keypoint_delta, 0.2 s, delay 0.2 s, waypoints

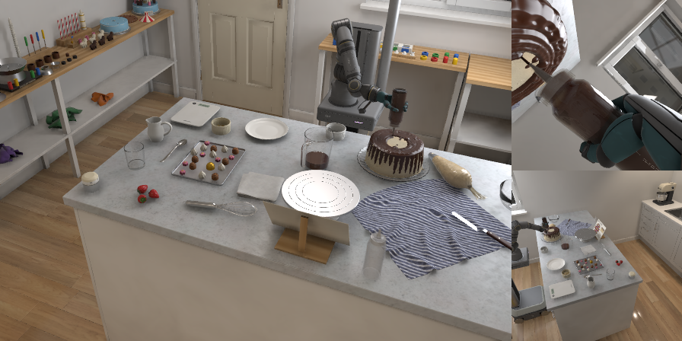R 585 914 1761, 28 4 -96, 96 0 28, 23, tips 13 22 103, 18 61 103, 3 54 103. Base. Camera 1162, 1 57 82, 100 -1 0

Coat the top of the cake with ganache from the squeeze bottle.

R540499480515502504485502496t503528489i499485497m501494497 B500500500
